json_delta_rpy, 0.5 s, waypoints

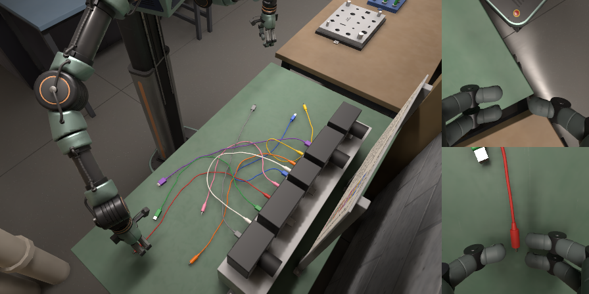R 218 -695 43, 4 -4 -100, 95 -30 5, 19, tips 0 -19 130, 12 18 131, -12 17 131. L 332 279 172, 0 0 -100, -64 77 0, 26, tips 0 22 130, 12 -21 130, -12 -21 130. Base. Camera 581 -833 954, -23 52 -82, 93 38 -2

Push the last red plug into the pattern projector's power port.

{"right": {"position": {"x": 0.7, "y": -0.6, "z": -9.8}, "rotation": {"roll": -0.1, "pitch": -0.4, "yaw": 1.0}, "grip": 0.16, "thumb": {"thumb_x": 0.0, "thumb_y": -1.0, "thumb_z": 0.0}, "index": {"index_x": 0.0, "index_y": 0.2, "index_z": 0.1}, "middle": {"middle_x": 0.0, "middle_y": 1.0, "middle_z": 0.0}}, "left": {"position": {"x": 0.2, "y": 0.1, "z": 0.0}, "rotation": {"roll": -0.1, "pitch": 0.0, "yaw": 0.0}, "thumb": {"thumb_x": 0.0, "thumb_y": -0.8, "thumb_z": 0.0}, "index": {"index_x": 0.0, "index_y": -0.5, "index_z": -0.3}, "middle": {"middle_x": 0.0, "middle_y": -0.4, "middle_z": -0.1}}}
